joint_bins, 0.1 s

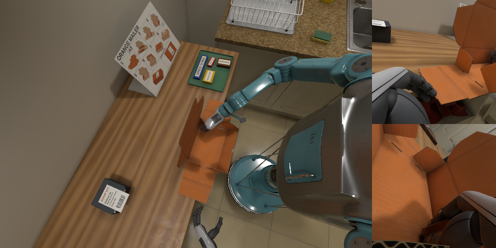R joints 38 34 -60 102 31 -44 2, 486 -79 918, 31 1 -95, 56 81 19, 0, tips 14 43 123, 22 55 125, 6 54 126. L joints 23 76 -61 93 163 -32 -47, 364 301 926, -17 -78 -60, -98 17 5, 75, tips 15 -3 125, 21 -92 126, 4 -93 125. Torso joints 406. Base. Camera 434 241 1762, 18 -34 -92, -95 -31 -7

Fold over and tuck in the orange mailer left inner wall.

128 128 128 128 128 128 128 0 129 127 128 128 128 128 128 127 127 119 120 136 122 123 127 129 169 128 117 128 128 136 128 128 133 129 129 128 128 128
